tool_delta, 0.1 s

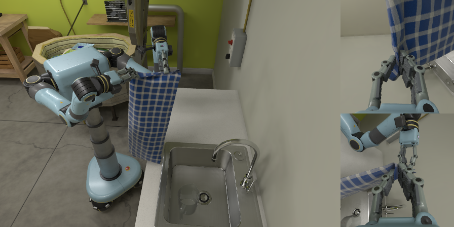R -152 520 803, 62 23 75, 51 -84 -16, 3. L -22 545 851, 16 39 -91, -8 92 38, 5. Camera 2031, -1 68 74, 100 1 0

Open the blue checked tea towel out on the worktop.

R504498505501501500497 L497498492501501500499
